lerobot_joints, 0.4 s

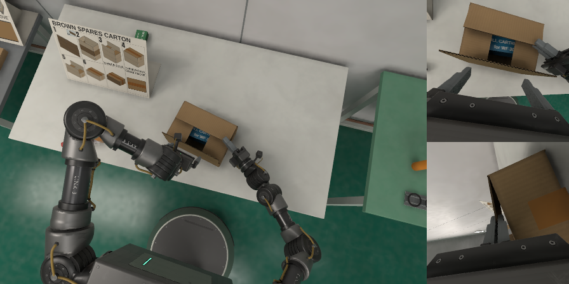R joints 33 26 -63 83 -2 9 -41, 600 -14 119, 55 83 -7, -16 3 -99, 3. L joints 102 16 -114 126 -70 -26 9, 485 120 202, 42 -6 -91, -15 -99 0, 110. Torso joints 789. Base. Camera 337 -48 1271, 20 7 -98, 31 -95 0
{"right_j1.pos": 33.4, "right_j2.pos": 26.1, "right_j3.pos": -63.2, "right_j4.pos": 83.4, "right_j5.pos": -1.9, "right_j6.pos": 8.9, "right_j7.pos": -40.5, "right_grip.pos": 3, "left_j1.pos": 102.4, "left_j2.pos": 16.4, "left_j3.pos": -114.1, "left_j4.pos": 125.7, "left_j5.pos": -70.1, "left_j6.pos": -26.4, "left_j7.pos": 8.8, "left_grip.pos": 100, "t1.pos": 789.5, "forward.pos": 0.0, "left.pos": 0.0, "turn_left.pos": 0.0}

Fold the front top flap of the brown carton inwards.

{"right_j1.pos": 33.2, "right_j2.pos": 25.6, "right_j3.pos": -63.5, "right_j4.pos": 81.8, "right_j5.pos": -1.1, "right_j6.pos": 10.7, "right_j7.pos": -42.8, "right_grip.pos": 0, "left_j1.pos": 99.6, "left_j2.pos": 16.0, "left_j3.pos": -115.3, "left_j4.pos": 124.3, "left_j5.pos": -69.4, "left_j6.pos": -29.2, "left_j7.pos": 7.7, "left_grip.pos": 100, "t1.pos": 789.1, "forward.pos": -0.1, "left.pos": 0.0, "turn_left.pos": 0.0}
